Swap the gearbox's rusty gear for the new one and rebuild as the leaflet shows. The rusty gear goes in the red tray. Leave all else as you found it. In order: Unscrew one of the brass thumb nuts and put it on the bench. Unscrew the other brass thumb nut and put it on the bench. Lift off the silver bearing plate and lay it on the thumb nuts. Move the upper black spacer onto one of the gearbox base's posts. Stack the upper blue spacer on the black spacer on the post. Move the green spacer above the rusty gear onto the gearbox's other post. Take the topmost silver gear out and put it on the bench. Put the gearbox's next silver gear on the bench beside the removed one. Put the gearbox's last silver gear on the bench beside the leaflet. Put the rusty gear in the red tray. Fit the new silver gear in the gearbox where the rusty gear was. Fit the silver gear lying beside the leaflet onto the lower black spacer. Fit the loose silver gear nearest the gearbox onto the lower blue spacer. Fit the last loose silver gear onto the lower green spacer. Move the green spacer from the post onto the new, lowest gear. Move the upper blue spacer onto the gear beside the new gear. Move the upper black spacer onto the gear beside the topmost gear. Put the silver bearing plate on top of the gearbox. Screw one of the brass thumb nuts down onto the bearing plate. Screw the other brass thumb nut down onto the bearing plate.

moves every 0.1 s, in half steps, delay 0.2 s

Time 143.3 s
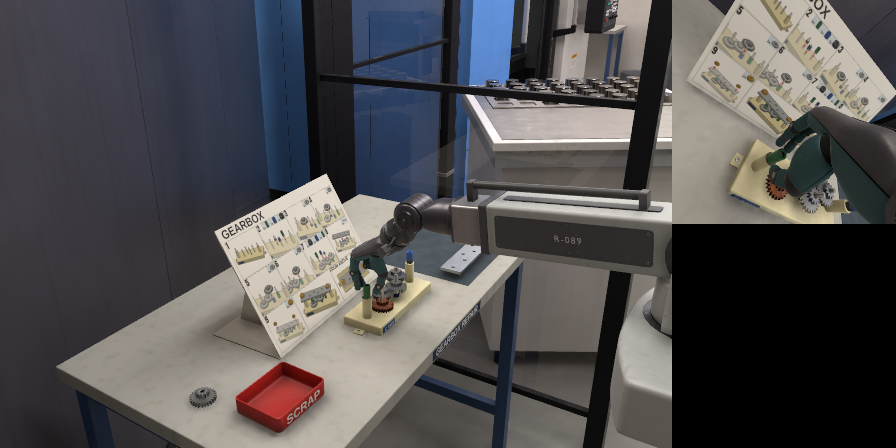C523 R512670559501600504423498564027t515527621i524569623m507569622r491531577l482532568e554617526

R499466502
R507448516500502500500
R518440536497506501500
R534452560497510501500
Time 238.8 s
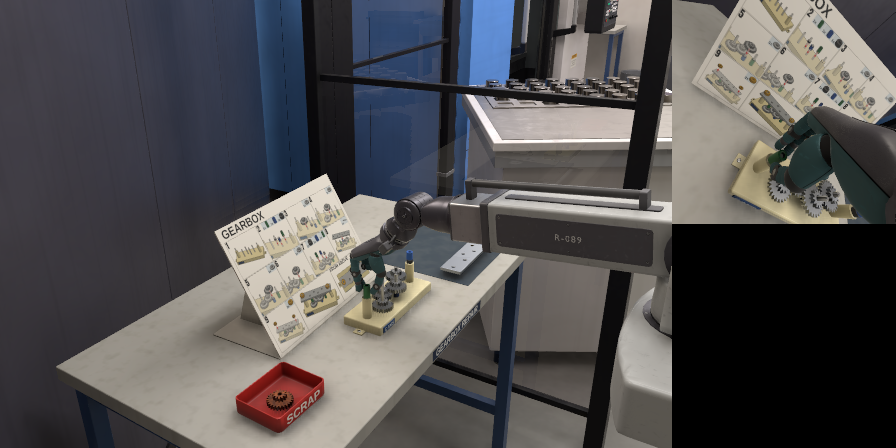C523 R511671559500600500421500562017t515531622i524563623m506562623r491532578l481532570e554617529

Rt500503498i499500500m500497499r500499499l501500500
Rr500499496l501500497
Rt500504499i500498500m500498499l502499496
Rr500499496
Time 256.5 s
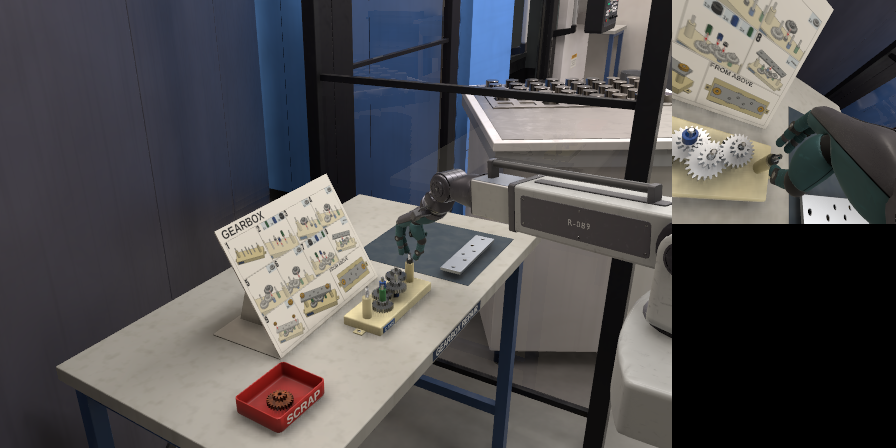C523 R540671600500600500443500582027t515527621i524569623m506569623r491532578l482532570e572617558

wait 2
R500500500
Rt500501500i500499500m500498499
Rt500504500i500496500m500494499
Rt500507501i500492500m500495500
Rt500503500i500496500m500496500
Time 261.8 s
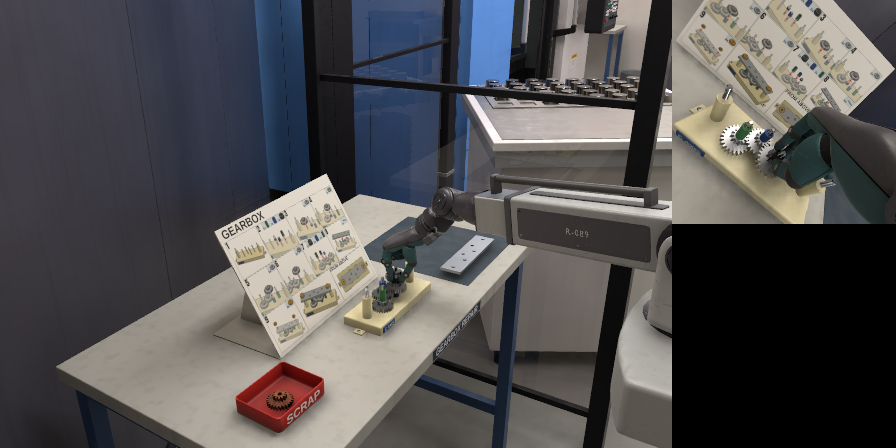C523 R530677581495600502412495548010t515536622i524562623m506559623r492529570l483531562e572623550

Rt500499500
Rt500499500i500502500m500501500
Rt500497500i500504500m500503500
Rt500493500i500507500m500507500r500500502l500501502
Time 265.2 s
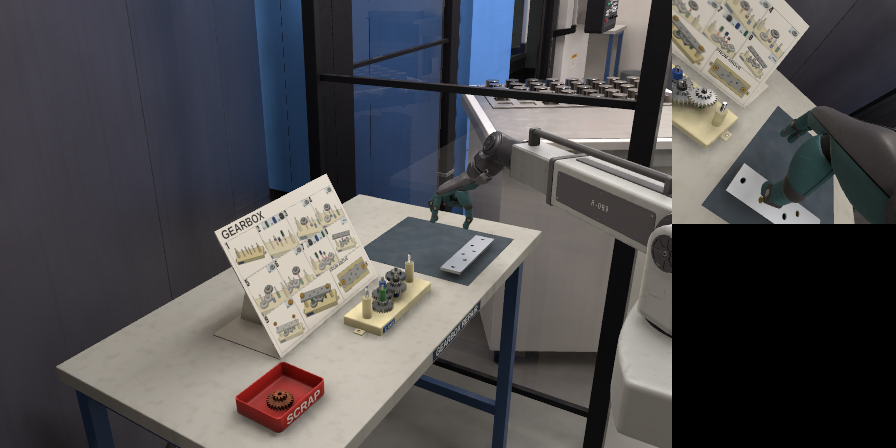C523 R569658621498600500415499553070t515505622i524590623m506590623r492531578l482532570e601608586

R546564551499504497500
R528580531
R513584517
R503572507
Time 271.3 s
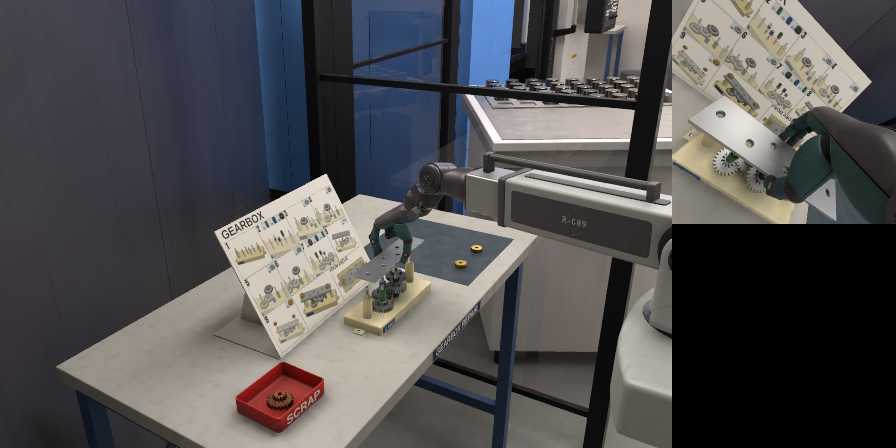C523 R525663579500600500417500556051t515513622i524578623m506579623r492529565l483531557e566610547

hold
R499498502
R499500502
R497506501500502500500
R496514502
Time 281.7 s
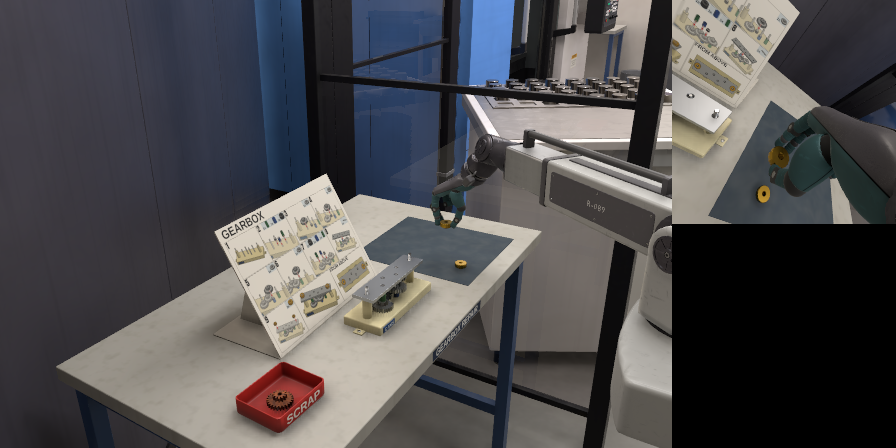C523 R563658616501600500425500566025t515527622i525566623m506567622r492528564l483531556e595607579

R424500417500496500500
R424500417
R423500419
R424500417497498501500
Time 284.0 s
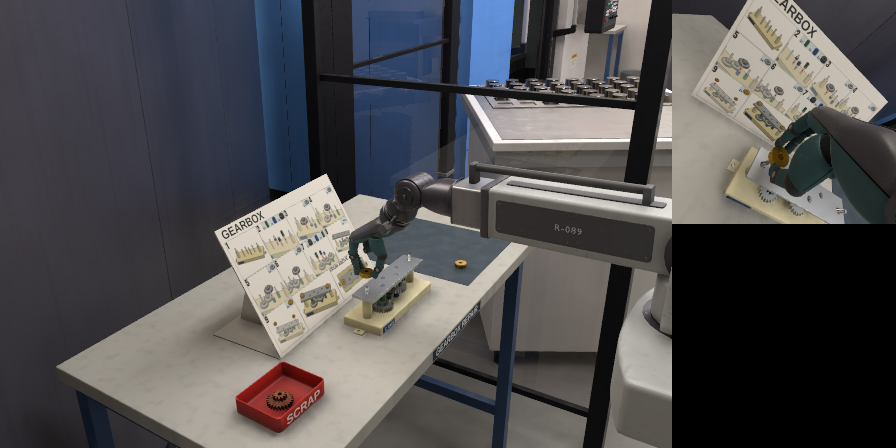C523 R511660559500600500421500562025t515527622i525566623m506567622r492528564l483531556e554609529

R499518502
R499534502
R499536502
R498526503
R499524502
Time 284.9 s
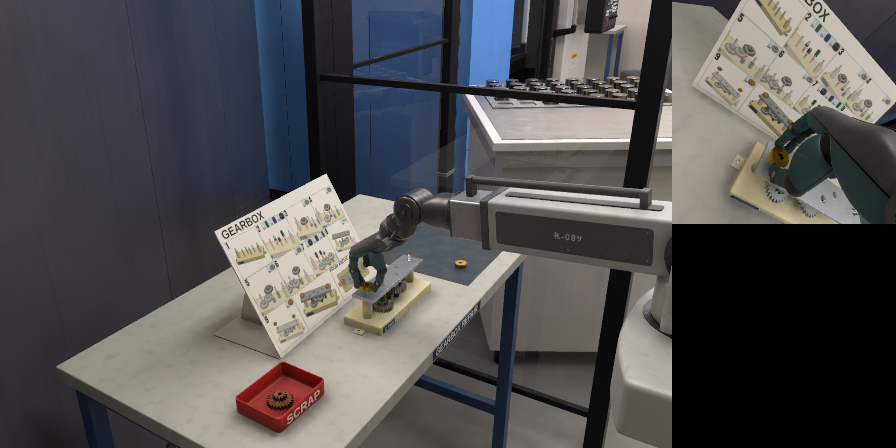C523 R511670559500600500421500561025t516527622i525566623m506567622r492528564l483531556e554616529

R501502503500526500500
R501502503500554500500
R500502500500578500500
R499502502501596498500
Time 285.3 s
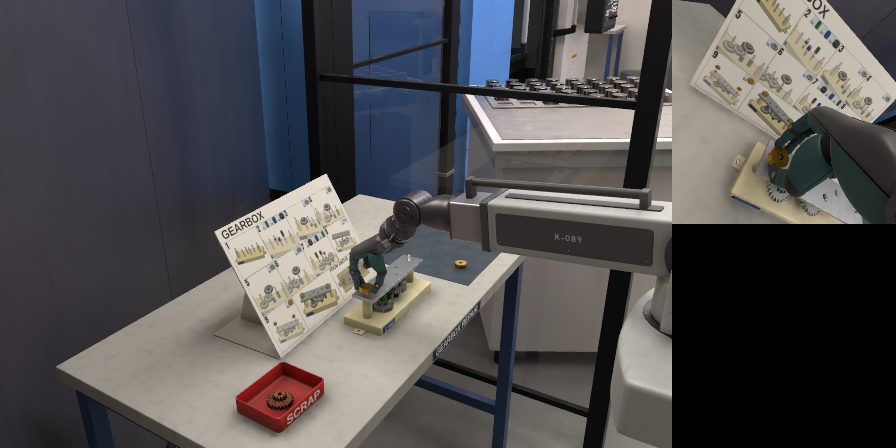C523 R511670559500600500426500567024t516527622i525566623m506566622r492528564l483531556e553617527

R499502502501604498500
R499502502501606498500
R498502503499608497500
R498502503499608497500
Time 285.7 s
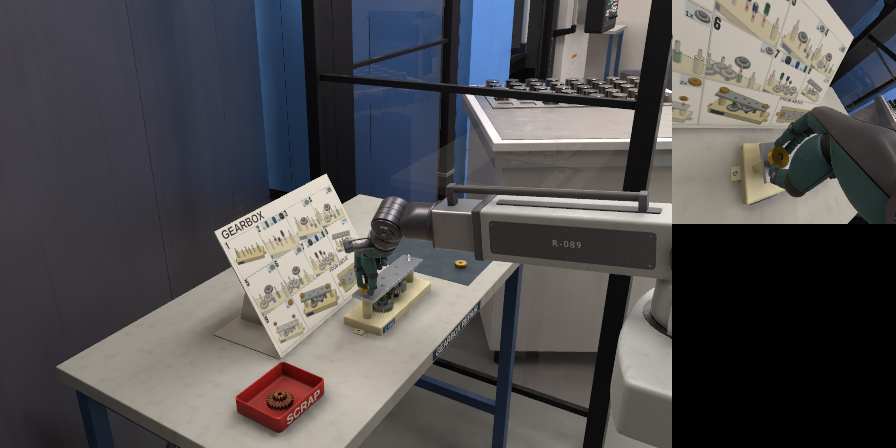C523 R511670559499600500481500598024t515527622i525566623m506566622r492528564l483531556e541617519

R499502502499606497500
R499502502498606499500
R498502503498608499500
R498502503497602498500
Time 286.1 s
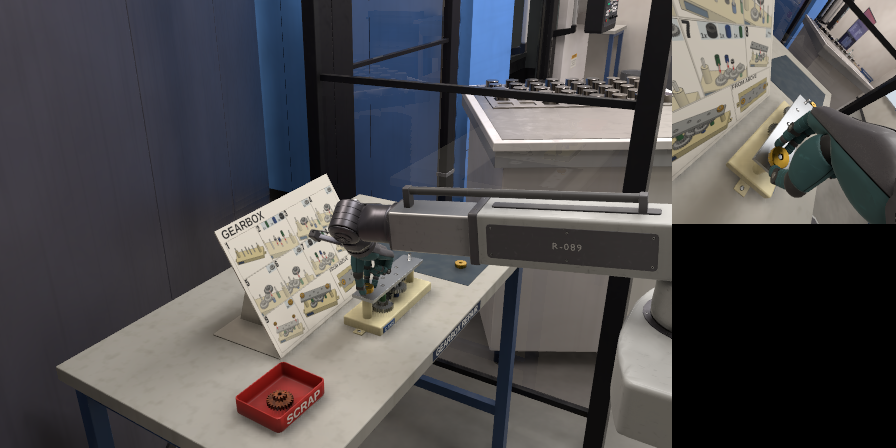C523 R511670559499600501556500583024t515526622i525566623m506566622r492528564l483531556e521617522

R500502504497582498500
R500502504497558498500
R501500503498532499500
hold
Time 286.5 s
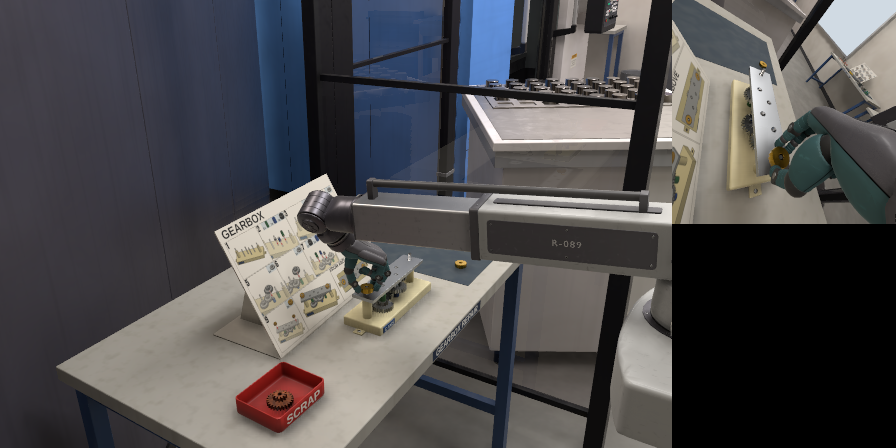C523 R511670559500600501597500526024t514527621i525566623m506566622r492528564l483531556e507618535

hold
hold
R499502502497498501500t503509498i498494499m500497499r500500499
Rt500501500i501500500m500499500r500500501
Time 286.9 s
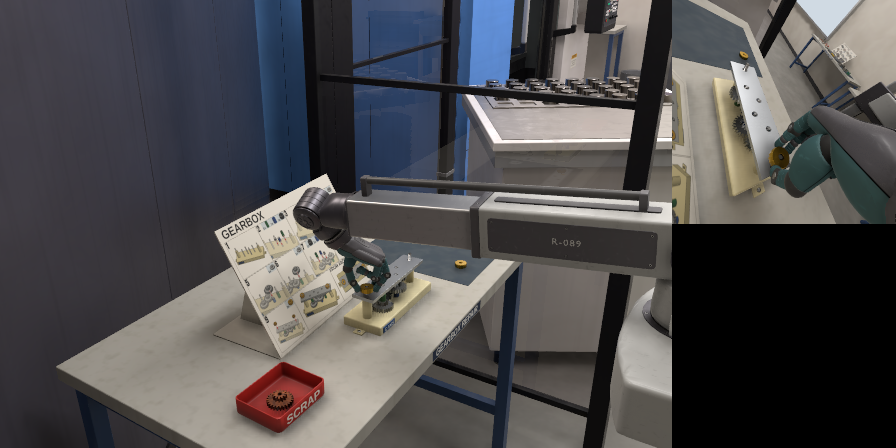C523 R511670559500600501599500512024t514527621i525565623m506566622r492528564l483531556e505618538

R499502502500496500500t500499500i500501500m500501500r499500500
R499502502500492500500r500500499
R499502502500472500500t500499500i500501500m500501500r500500499
R499502502500448500500t500499500i500501500m500501500
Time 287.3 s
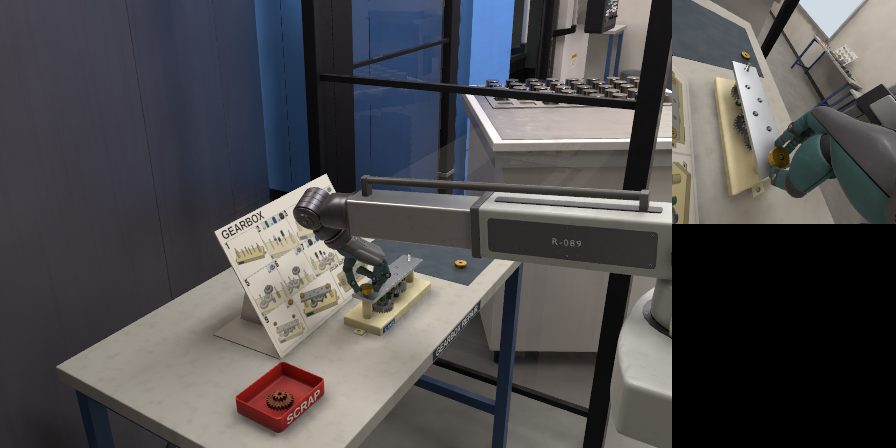C523 R511670559500600500599500515027t513525622i525567623m506568622r492528565l483531556e505618538

R500500500500418500500t500496500i500504500m500504500
R500500500500396500500m500504500
R502500501500386500500t500498500r500500501l500500502
R502498501501384503500t501500500i499502500r500500503l500499505
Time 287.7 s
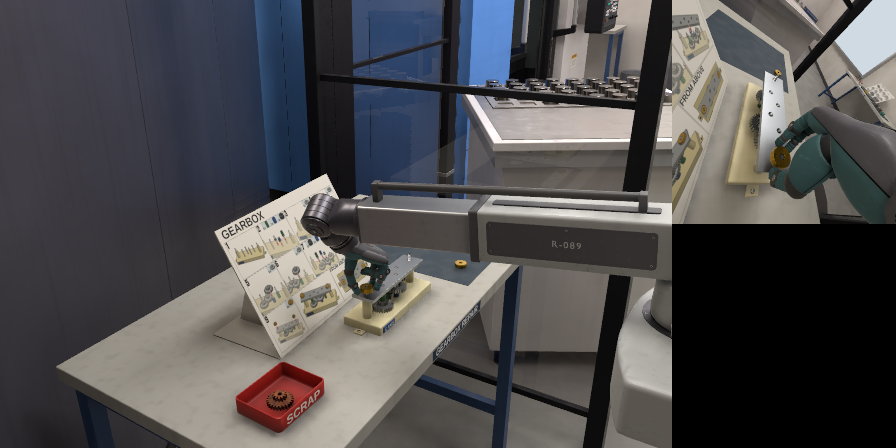C523 R511670559500600500582500557033t514523622i525570623m506571623r492528565l483531556e510618530

R500498500501382503500t501500500i499502500r499502507l499501507
R500498500501384503500m500501500r499502507l500500508
R502500501501382503500r499501505l500502508
R502500501501384503500r500501503l500501506
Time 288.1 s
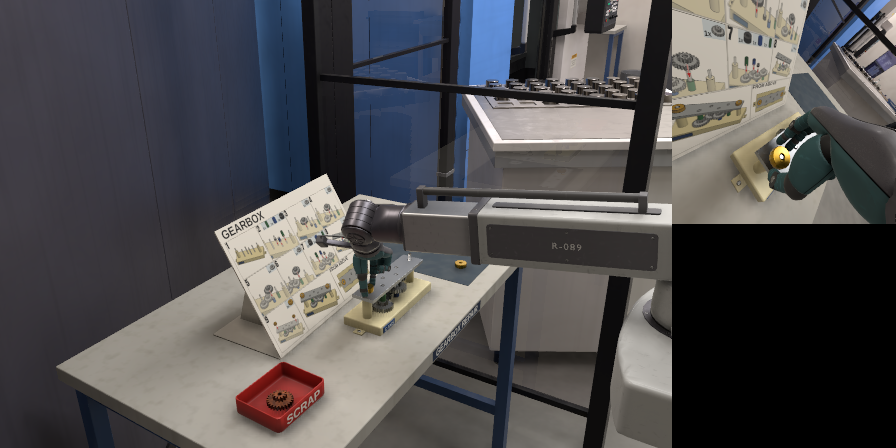C523 R511670559501600499512501599036t514522622i524573623m506573623r492529570l482530562e529617519

R502498501501390503500r500501503l500502505
R501498503500396504500r500501503l500501502
R501498503500398504500l500501502
R500500504498396503500l500500502
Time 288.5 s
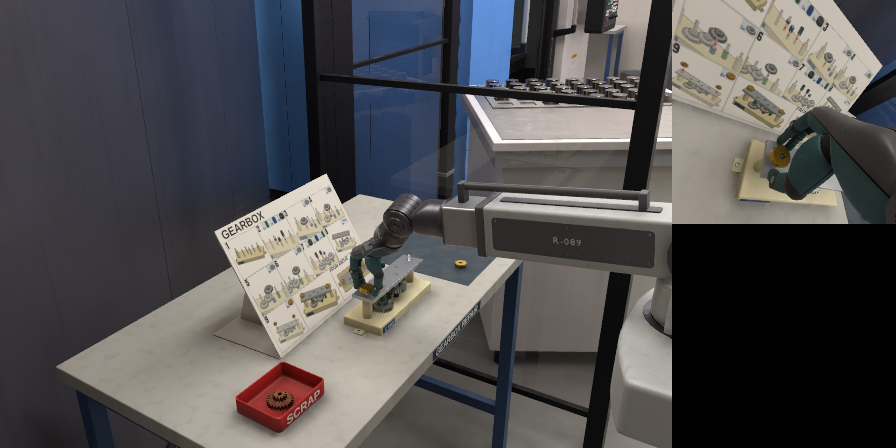C523 R511670558502600500435501576037t514522622i524573623m506574623r492531576l482532568e549617523

R498500503499392502500
R498498503498386503500
R498498503496384502500
R498498503496384502500
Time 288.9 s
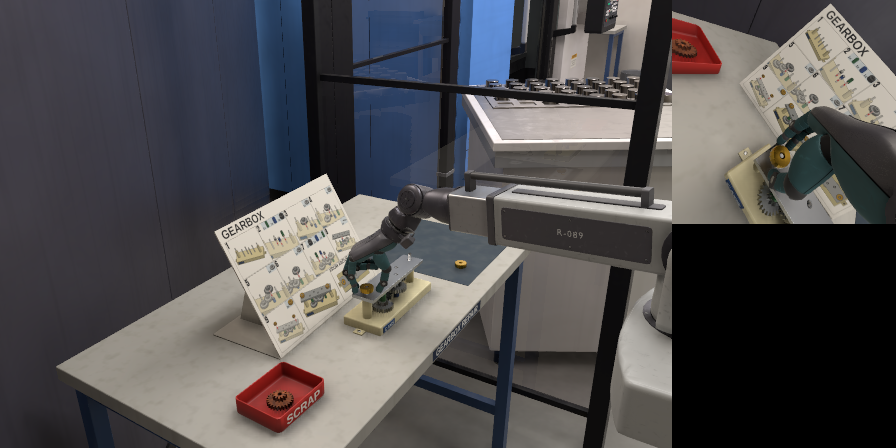C523 R511671558501600502400501509037t514522622i524573623m506574623r492531578l482532570e556617539

R498498503497384501500
R499498502497382501500
R499498502497382498500
R499498502497382498500
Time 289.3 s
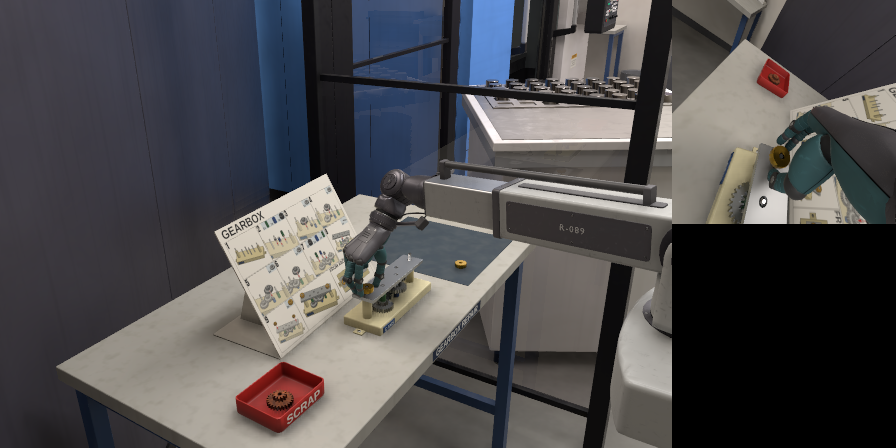C523 R511671559500600502428501431037t514522622i524573623m506574623r492531578l482532570e547617559

R497498501497398498500
R497498501497426498500
R499498502499454497500
hold
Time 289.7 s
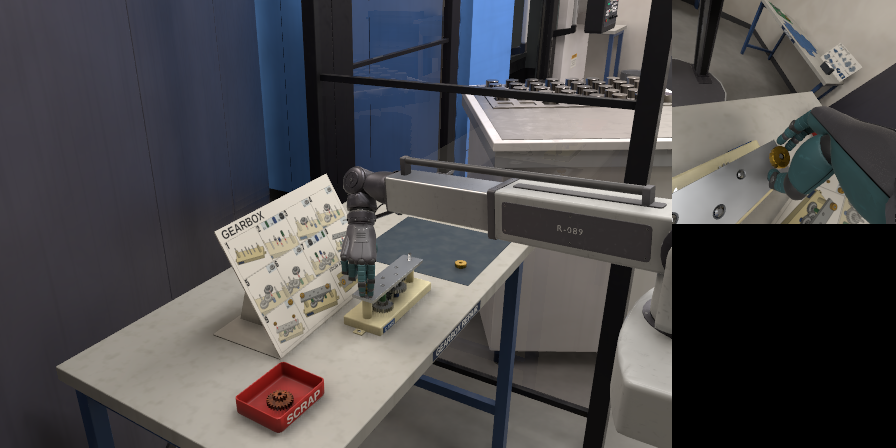C523 R511670559499600500497500400037t514522622i524573623m506574623r492531578l482532570e528618569

hold
R500500500498500499500
hold
R499500502t501503500i500496500m500497500
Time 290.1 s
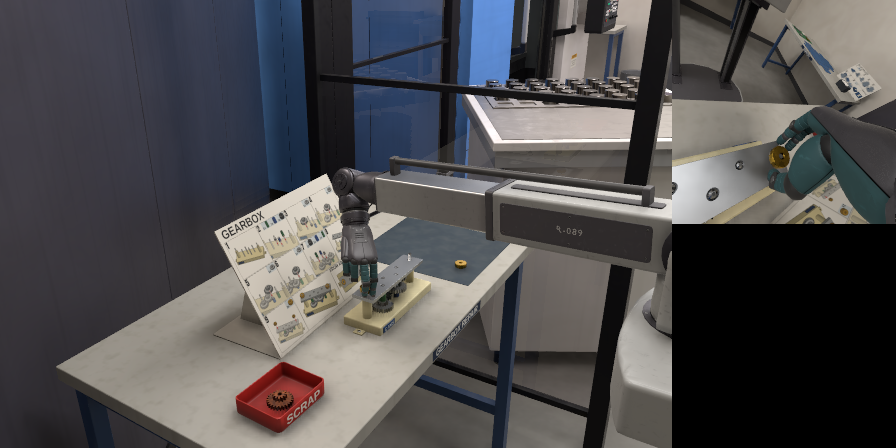C523 R511670559500600500511500401037t514522622i524573623m506574623r492531578l482532570e522618569

R499500502500502500500t501505500i500494500m500496500
R499500502500504500500i500494500m500496500
R500500500500504500500t500504500i500494500m500496500
R502500501500504500500t500503500i500499500m500496500
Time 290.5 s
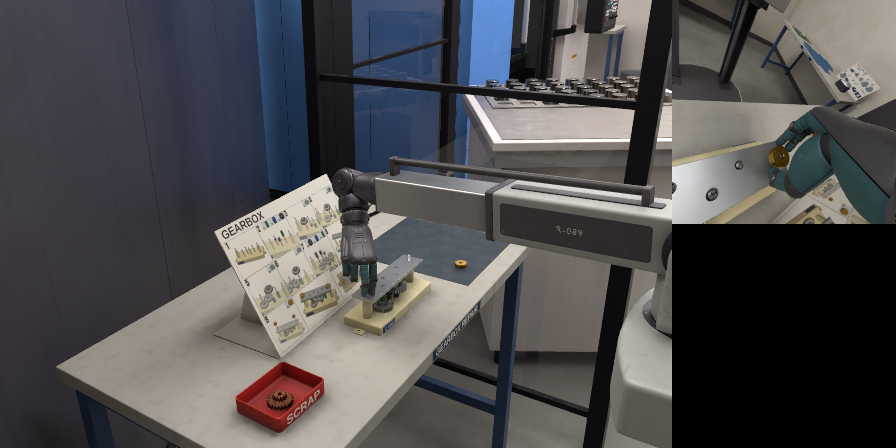C523 R511670559500600500510500400030t515525622i524569623m506571623r492531578l482532570e522618569

R502500501500504500500t500499500m500496500
R499500502500516500500t500501500i500496500m501500500
R499500502500538500500t501508498i499492499m500497499r500500498l501500499
R501500503500566500500t502515496i498489498m500494498r500499496l501500497
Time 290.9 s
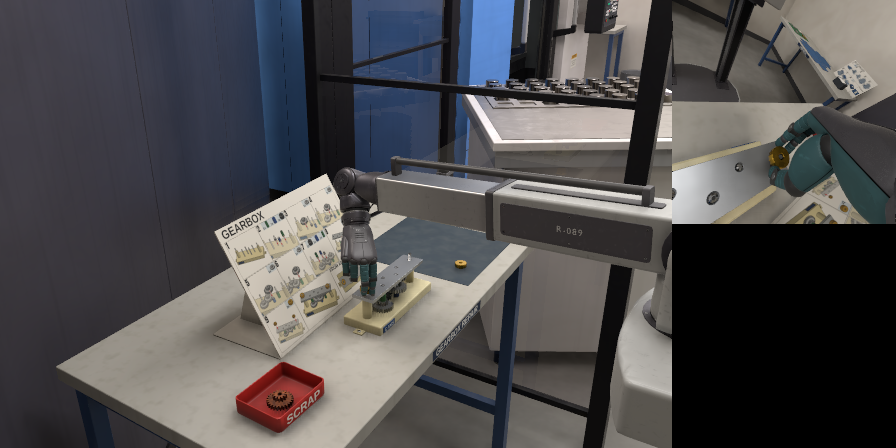C523 R511670559500600500506500400028t515525622i524568623m506568623r492531578l482532570e523618569

R501500503500594500500t502513496l502499496
R499500502500610500500t502514496i498490498m500493498r500499496l502499496
R500500500502616501500t502515495i498488497m500492497r500499496l502500496
R502500501502618501500t502517494r500499496l501499496
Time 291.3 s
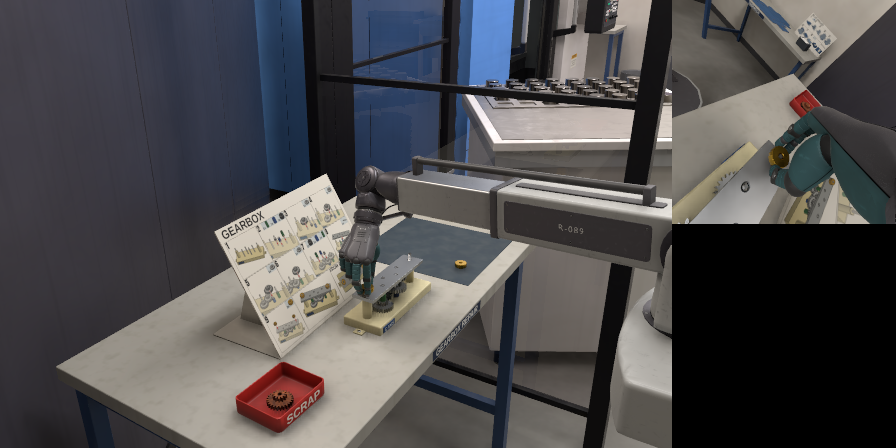C523 R511670559501600500454500411025t515527622i524567623m506567623r492530575l483531567e534618568

R501500503501616503500r500499496l501499496
R501500503502616501500r500499496l500499496
R500500500502618501500t503517495r500499496
R500500500502614501500r500499496
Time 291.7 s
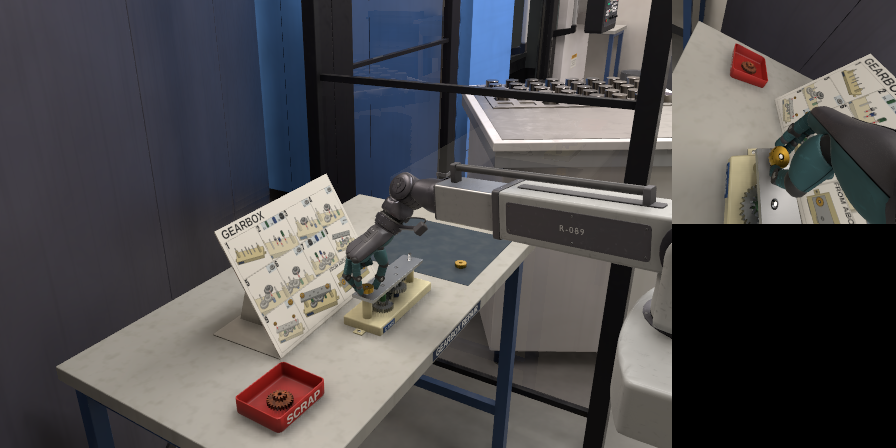C523 R511670559501600499403501476025t514527621i524566623m507567622r492529571l484530561e551617553

R500500500503608499500r500499496l501501498
R500500500503606499500
R500500500503606499500
R500500500503606499500m499492497r500500497l500501499
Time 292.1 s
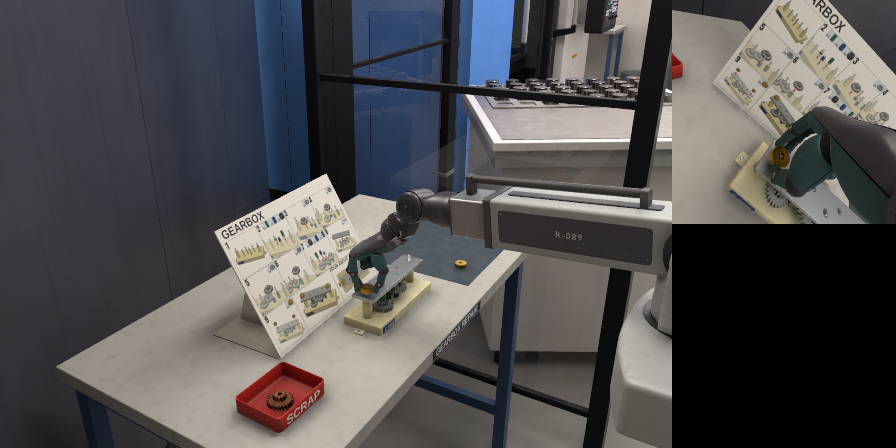C523 R511670559501600499417501555025t514527621i524566623m507567622r492528567l484530558e555617533

R499500502504610498500
R499500502502616497500
R499500502502618497500
R499500502502616497500
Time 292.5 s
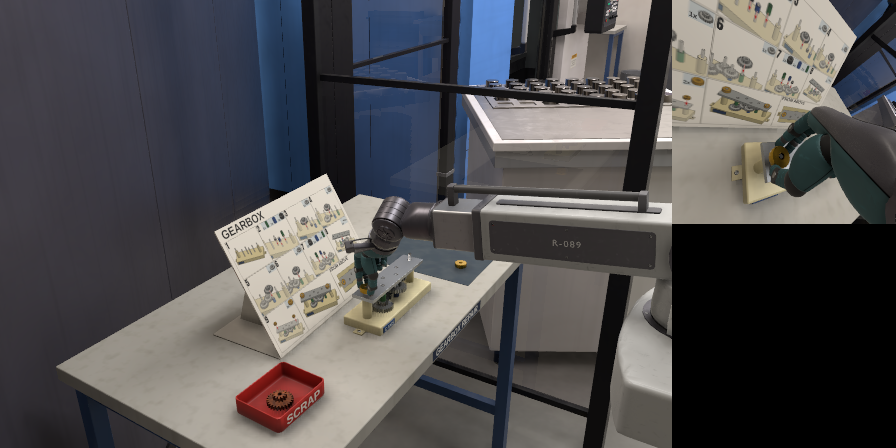C523 R511670559499600499481501598025t514527622i524566623m506567622r492528565l483531556e543617520

R499500502501616498500
R499500502499616497500
R499500502498618496500
R499500502498610496500
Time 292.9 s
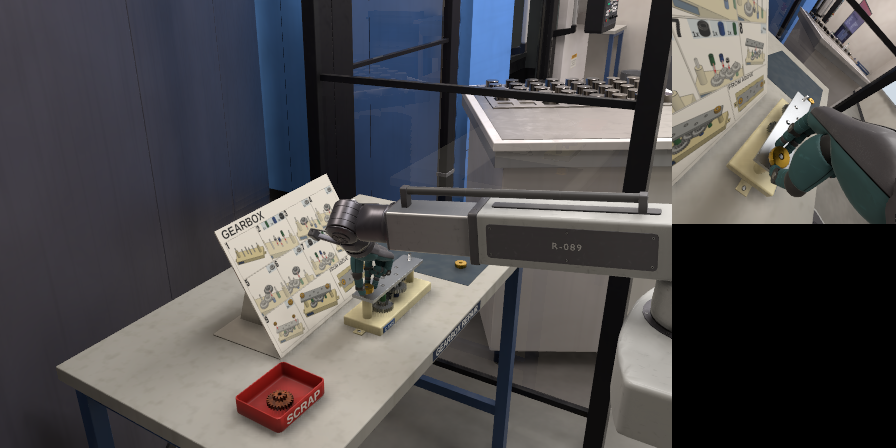C523 R511670559498600500561501579025t514527622i524566623m506567622r492528565l483531556e522617521

R499500502498586496500
R499498502498558496500
R499498502498530499500
hold
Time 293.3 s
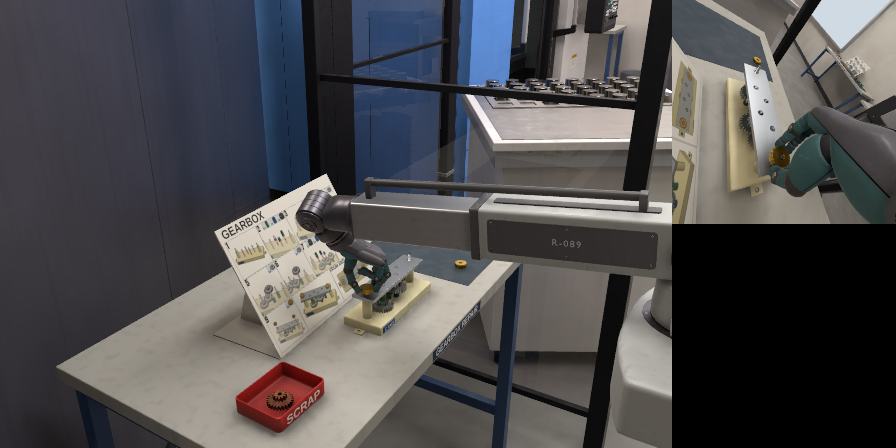C523 R511671559500600500598500520025t514527622i524566623m506567622r492528565l483531556e506618535

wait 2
Rt503516495m500493498r500501499
Rt501508498i499494499m500497499r500500499
R499498502500498500500t500499500i500501500m500500499r500499500
R500498500500496500500m500501500r500499500
R502498501500492500500t500499500
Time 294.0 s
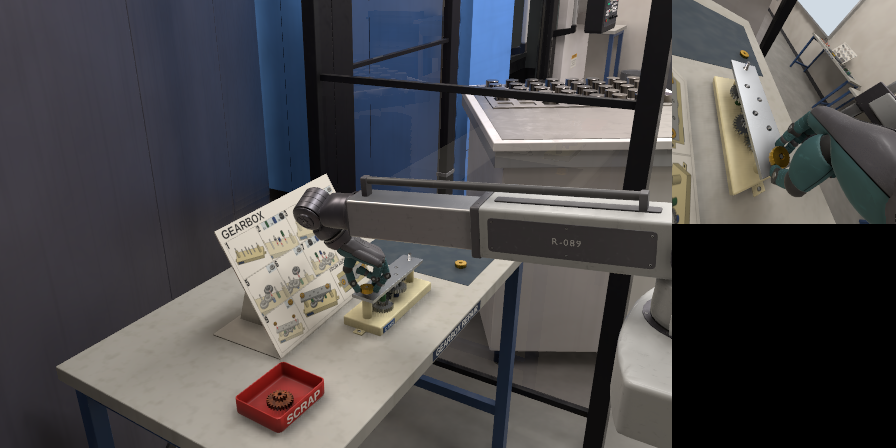C523 R511670559500600500599500512025t514527622i524567623m506567623r492528564l483531556e505618539

R501500503500472500500t500499500i499500500m500501500
R499500502500448500500t500499500i500501500
R500500500500420500500t500496500i500505500m500504500r500501501l500500502
R502500501500396500500t501496500i500506500m500504500r500500503l499501505
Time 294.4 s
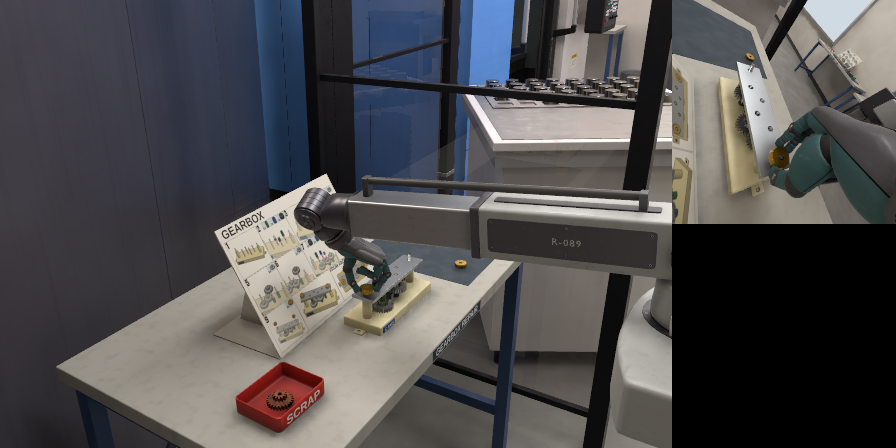C523 R511670559500600500598500522029t514525622i524568623m506569623r492527565l483531556e506618536

R502500501500384500500t501497500i500504500r499502507l499500506
R502500501502382501500t501499500l499500507
R500500500501382503500r499501505l500500505
R500498500501384503500r500501503l500500506
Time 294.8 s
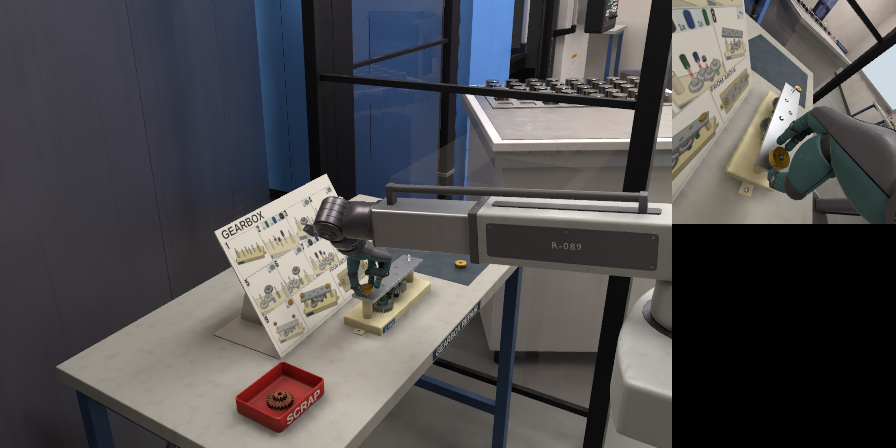C523 R511670559501600499561501579037t515521622i524574623m506573623r492528568l482532560e518617523

R502498501501384503500r500501503l500500505
R502500501501384503500r500501503l500500504
R501500503501390503500r500501503l500501503
R501498503500396504500
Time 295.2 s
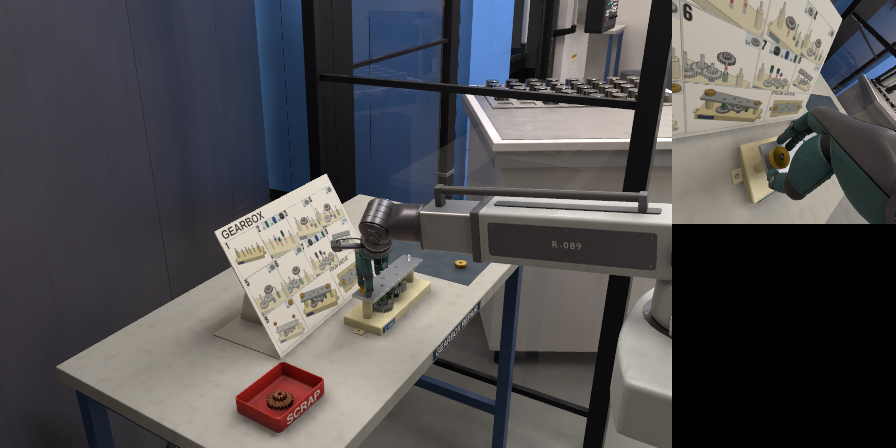C523 R511670558502600499480501598038t515521622i524574623m506573623r492530575l482531567e540617520

R501498503500396504500l500501502
R500498504500396504500
R500500504498392503500
R498500503496386502500
